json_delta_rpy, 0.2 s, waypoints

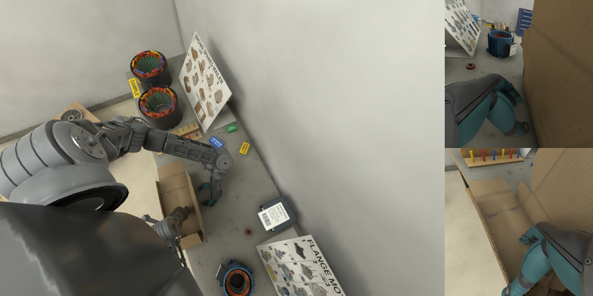R 19 172 43, -43 -2 -90, 86 30 -42, 96, tips 15 -10 122, 21 104 125, 6 105 125, -13 106 122. L 177 185 58, -63 25 -74, 18 97 17, 42, tips 15 -18 124, 21 -75 126, 4 -76 126, -12 -76 122. Base. Head 55 69. Camera 192 46 931, 21 30 -93, 82 -57 0

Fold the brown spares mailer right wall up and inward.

{"right": {"position": {"x": -5.6, "y": -1.3, "z": -6.9}, "rotation": {"roll": -0.2, "pitch": 2.4, "yaw": 0.5}, "thumb": {"thumb_x": -1.5, "thumb_y": 1.6, "thumb_z": 0.0}, "index": {"index_x": 0.0, "index_y": 1.6, "index_z": -0.2}, "middle": {"middle_x": 2.8, "middle_y": 0.7, "middle_z": 1.1}, "ring": {"ring_x": -0.1, "ring_y": 0.0, "ring_z": 0.0}}, "left": {"position": {"x": -0.7, "y": 0.3, "z": 0.0}, "thumb": {"thumb_x": 0.2, "thumb_y": -0.5, "thumb_z": 0.4}, "index": {"index_x": 0.0, "index_y": 0.7, "index_z": 0.0}, "middle": {"middle_x": 0.0, "middle_y": 0.5, "middle_z": -0.5}, "ring": {"ring_x": 0.0, "ring_y": 0.1, "ring_z": 0.0}}, "base": {"forward": 0.0, "left": -0.1, "turn_left": 0.0}}
